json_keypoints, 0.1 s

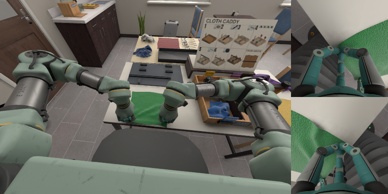R 343 -81 18, 0 0 -100, -100 5 0, 0, tips 0 -6 148, 5 3 149, -5 3 149. L 333 124 21, 0 0 -100, 100 2 0, 1, tips 0 10 144, 5 -6 142, -8 1 142. Base. Head 5 52. Camera 100 7 530, 61 5 -79, 9 -100 0
{"right": {"points": [342.9, -81.8, 137.9, 353.0, -81.8, 17.9, 333.0, -80.9, 17.9], "thumb": [0.0, -6.0, 147.9], "index": [4.8, 3.0, 148.7], "middle": [-5.1, 2.8, 148.9]}, "left": {"points": [332.9, 124.0, 141.1, 343.9, 124.4, 21.2, 322.7, 123.9, 21.1], "thumb": [0.0, 10.1, 143.9], "index": [5.2, -5.9, 142.4], "middle": [-7.7, 1.5, 141.7]}, "base": [0.0, 0.0, 0.000], "head": [0.086, 0.908]}

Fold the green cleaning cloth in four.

{"right": {"points": [342.8, -81.0, 136.8, 371.4, -81.8, 16.8, 314.5, -79.3, 16.8], "thumb": [0.0, 18.7, 131.2], "index": [-26.5, -14.9, 121.9], "middle": [26.4, -14.9, 122.2]}, "left": {"points": [332.8, 125.4, 141.1, 345.5, 126.2, 21.2, 321.0, 125.6, 21.1], "thumb": [0.0, -4.9, 134.8], "index": [-11.3, 6.5, 129.1], "middle": [11.5, 6.7, 129.8]}}
